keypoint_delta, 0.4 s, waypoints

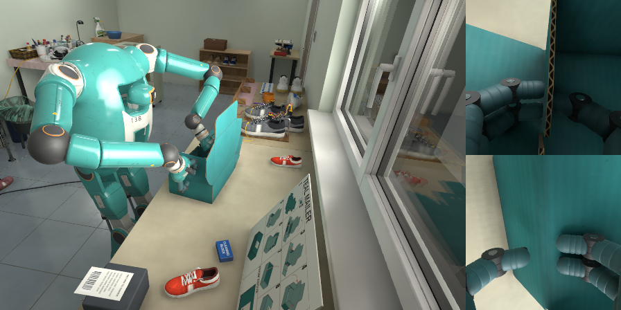R -123 620 888, 20 77 60, 25 -64 73, 23, tips 0 -21 129, 12 19 130, -12 19 130. L -7 692 1132, 60 78 -20, -32 0 -95, 0, tips 0 10 128, 12 -5 129, -12 -5 131. Base. Camera 1476, 3 49 87, 100 -6 0

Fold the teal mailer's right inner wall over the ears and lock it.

R512497533476524447484537465t500500500i500502501m500502501 L500510502501500502501500502t500486490i500513493m500513491 B500500500
